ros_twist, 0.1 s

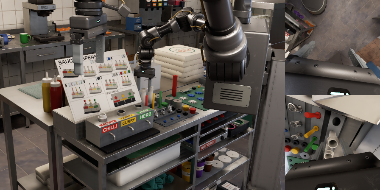R 538 -499 118, 0 0 -100, 100 1 0, 49. L 387 501 523, 0 0 -100, 0 100 0, 110. Base. Camera 23 1252 746, 27 -90 -34, -95 -30 3

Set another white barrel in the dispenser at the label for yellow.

right_twist: {linear: {x: 0.005, y: -0.001, z: 0.000}, angular: {x: 0.00, y: 0.00, z: 0.00}}
right_gripper: {position: 0.026}
left_twist: {linear: {x: 0.000, y: 0.000, z: 0.000}, angular: {x: 0.00, y: 0.00, z: 0.00}}
left_gripper: {position: 0.110}
cmd_vel: {linear: {x: 0.000, y: 0.000}, angular: {z: 0.00}}
